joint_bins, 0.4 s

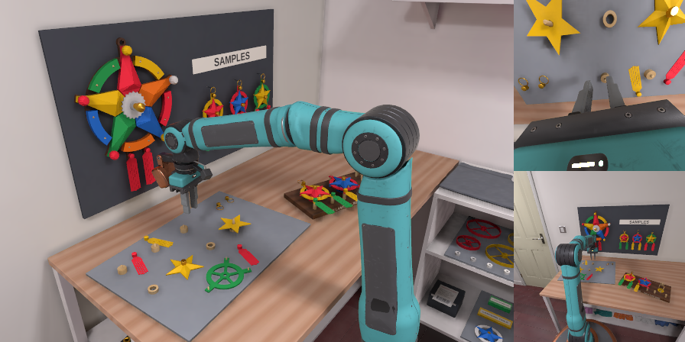R joints 12 4 102 0 75 -9, 669 -128 98, -2 1 -100, 6 100 1, 26. Camera 85 719 708, 36 -82 -44, -92 -39 -1

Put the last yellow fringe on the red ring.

107 147 109 126 126 133 60
